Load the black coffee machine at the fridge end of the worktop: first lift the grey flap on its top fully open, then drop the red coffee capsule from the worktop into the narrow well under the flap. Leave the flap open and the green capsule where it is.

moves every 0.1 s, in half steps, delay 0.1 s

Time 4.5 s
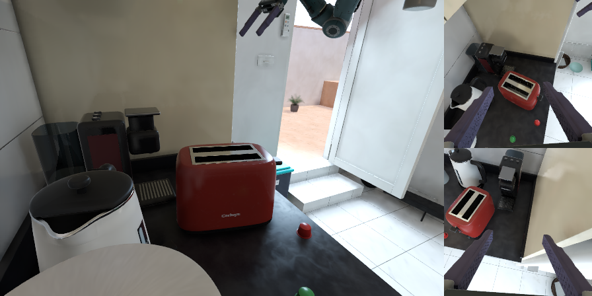C522 R519479450443576470449496586080e599465472 L536457349447569549571505570080e604434282

hold
R500504500 L500504500
R500514500e500514500 L500514500e500514500
R500526500e500528502 L500526500e500528500
R500538500e500538502 L500538500e500538500
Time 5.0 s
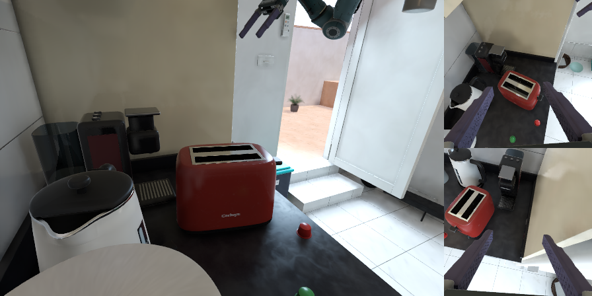C522 R519481450443576470449496586080e599466472 L536459349447569549571505570080e604435282

R500546500e502544498 L500546500e502544500
R500554500e505548495 L500554500e502548500
R500548500e503544497 L500548500e502546500
R500542500e500542498 L500542500e500542500
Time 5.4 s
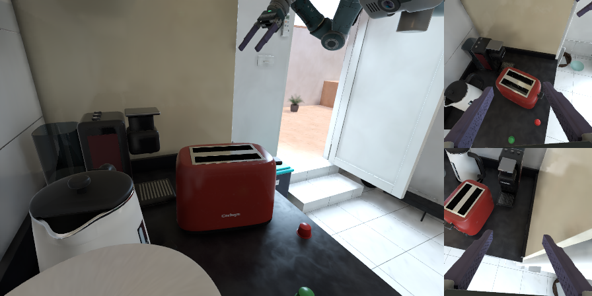C522 R519491450443576470449496586080e600475471 L536470349447570549571505570080e604445282

R500540500e500540500 L500540500e500540500
R500540500e500540500 L500540500e500540500
R500540500e500540500 L500540500e500540500
R500538500e500540502 L500536500e500538500
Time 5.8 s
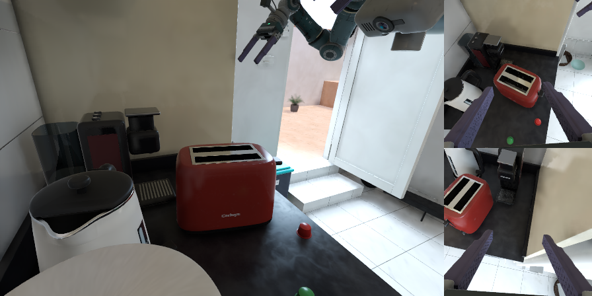C522 R519500450443576470449496586080e600484471 L536479349447569549571505570080e604454282

R500540500e500540502 L500538500e500540500
R500540500e500542500 L500542500e500542500
R500542500e500542500 L500544500e500542500
R500542500e500542500 L500542500e500542500
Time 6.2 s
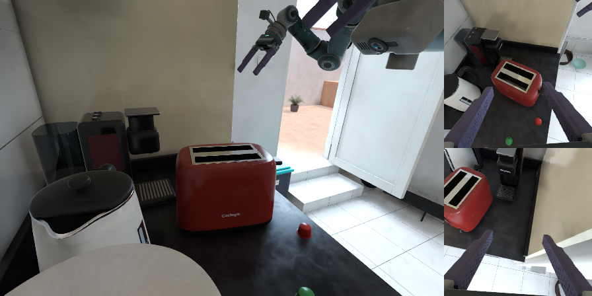C522 R519509450443576470449496586080e600493471 L536487349447569549571505570080e604462282

R500538500e498540502 L500538500e500540500
R500528500e495536505 L500528500e498534500
R500516500e495524505 L500516500e498522500
L500506500
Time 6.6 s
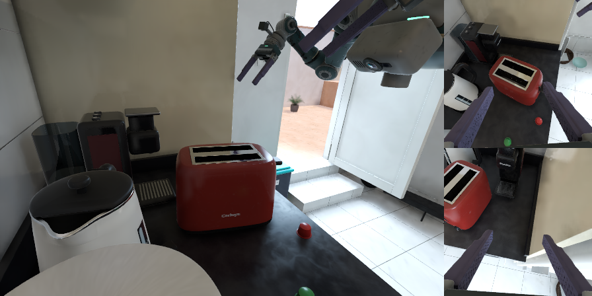C522 R519516450442576470449496586080e599501472 L536495349447569549571505570080e604471282

R500502500
hold
hold
hold
R483504484496506501486 L500508500
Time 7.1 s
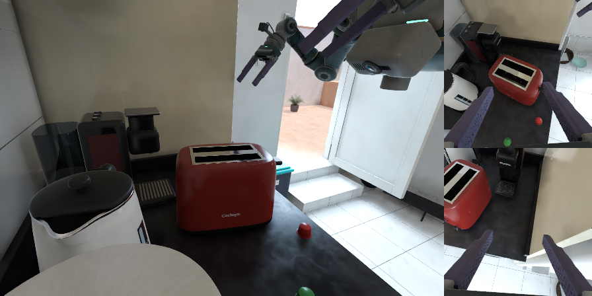C522 R519517450442576470449496586080e599503472 L536495349447569549571505570080e604472282

R462508465491512504465 L500516500e507500495
R445510449487518505500 L500522500e510498494
R436512437484520507460 L500522500e504500499
R431510432486518509460 L500520500e504502499
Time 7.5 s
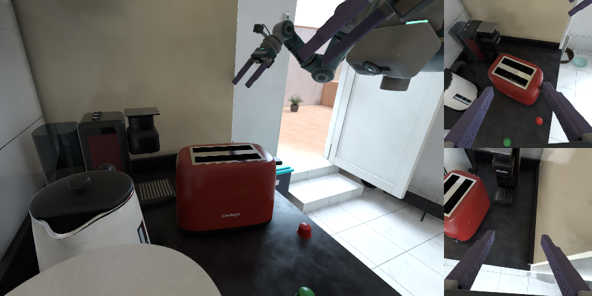C522 R512518443439573470456500590070e594505471 L536498349447569549571505570080e605472281

R429510432488516510460 L500520500e504502499
R431512432489512512462 L500514500e505498497
R429512432491510512464 L500510500e502500498
R429512432491506512500e447526452
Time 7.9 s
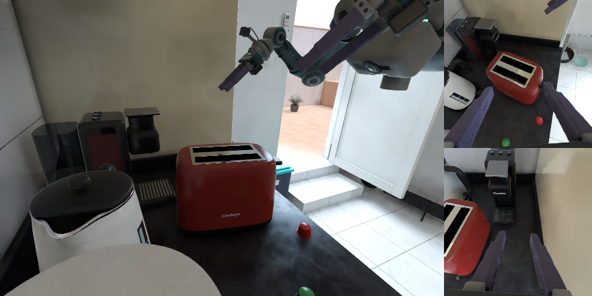C522 R497521429431566471466506594034e582508467 L536502349447569549571505570080e605472281

R429510432495502515475e451526444
R432510428497498516500
R433510430499496516500
R435508433501492516500
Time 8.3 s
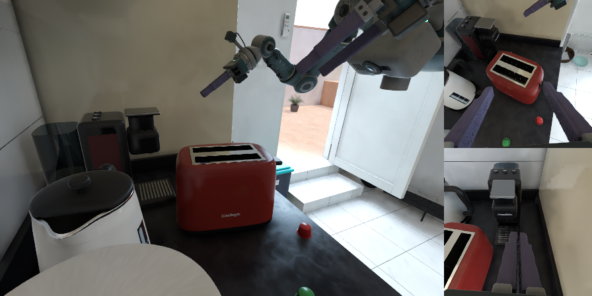C522 R482523414424558470468506594000e571513457 L536502349447569549571505570080e606472281

R442508438503492517500
R457506454503492513500
R472504469502494509500
R485502486
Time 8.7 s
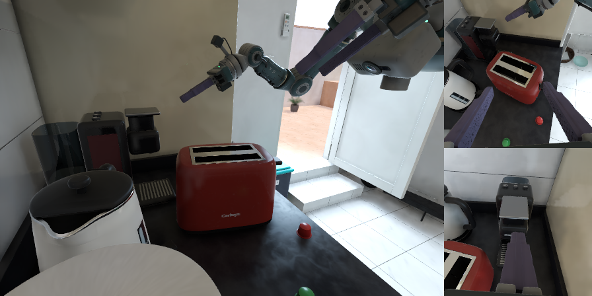C522 R470525401420550467462501593000e563514447 L536502349447569549571505570080e606472281

hold
hold
hold
R491522492
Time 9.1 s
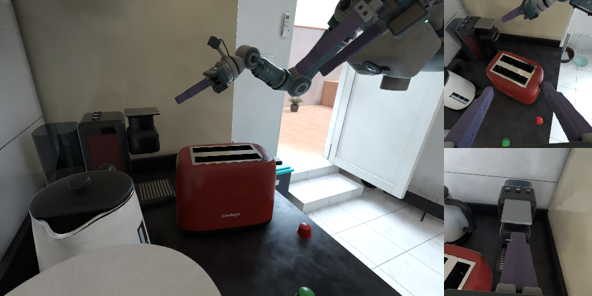C522 R468525400420549466461500592000e562514446 L536502349447569549571505570080e606472281

R479542485
R473550482
R471544483500502502500
R468532485
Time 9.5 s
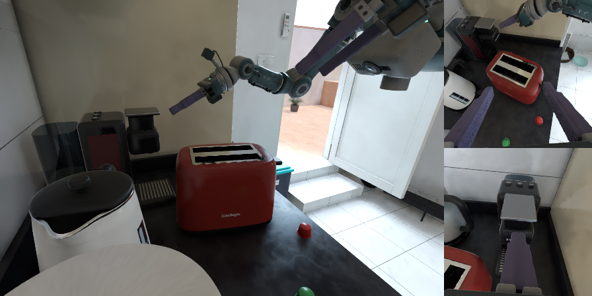C522 R463534397420549466461500592000e561515442 L536502349447569549571505570080e606472281

R468514485
R474500488
R479490491
R487478495
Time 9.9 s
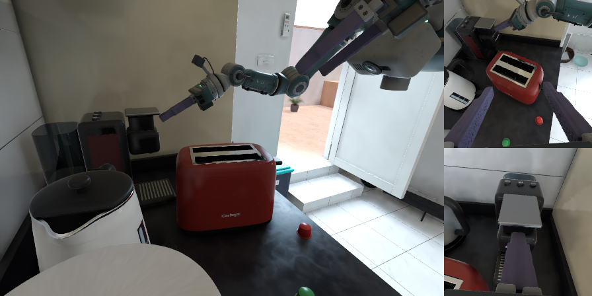C522 R457536394419548467462500592000e556513437 L536502349447569549571505570080e606472281

R495468497
R495460497
R489456496
R481452492
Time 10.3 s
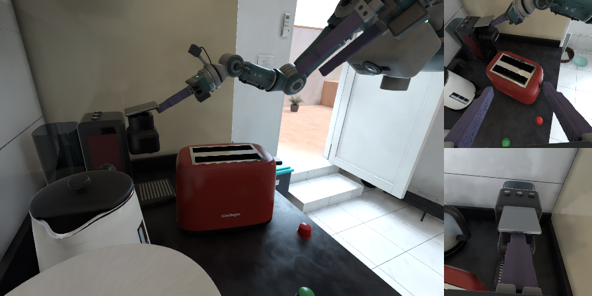C522 R455529393419548467462500592000e554512436 L536502349447569549571505570080e606472281

R475452491
R470456487
R466462485
R465470484
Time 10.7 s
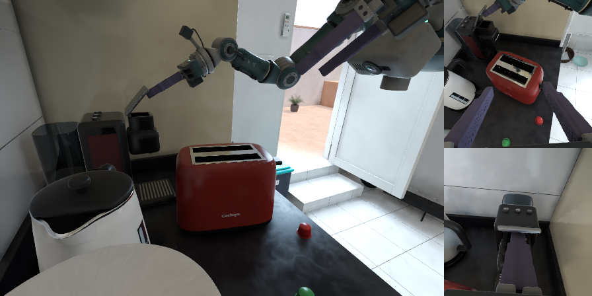C522 R450520391419548467462500592000e548507434 L536502349447569549571505570080e606472281

R466478485
R472486486
R479492491
R489496496
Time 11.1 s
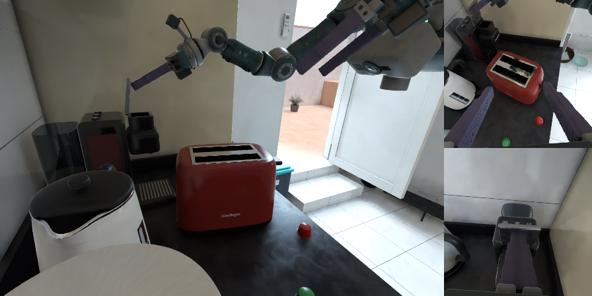C522 R443515388419548467462500592000e542501429 L536502349447569549571505570080e606472281

hold
hold
hold
R526502502501496496510
R559504502503490495518
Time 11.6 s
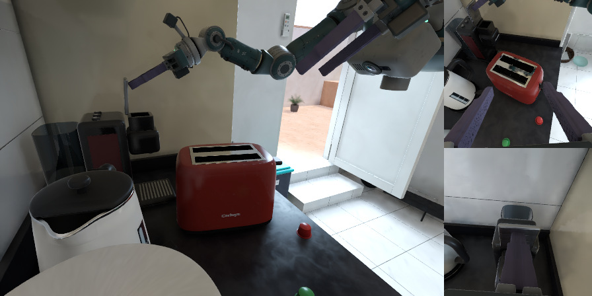C522 R442515387419548467462500592000e541499428 L536502349447569549571505570080e606472281

R585510502506484493500
R599516497506480491525
R607522488508474490500
R609528480508470490523
